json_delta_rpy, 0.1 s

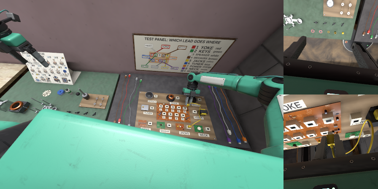R 523 -274 93, -61 -6 -79, 10 -100 1, 17. L 378 582 467, 0 0 -100, 0 -100 0, 110. Base. Camera 123 15 761, 52 11 -85, 20 -98 0

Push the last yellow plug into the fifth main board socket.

{"right": {"position": {"x": -0.1, "y": -0.2, "z": -3.9}, "grip": 0.00}}
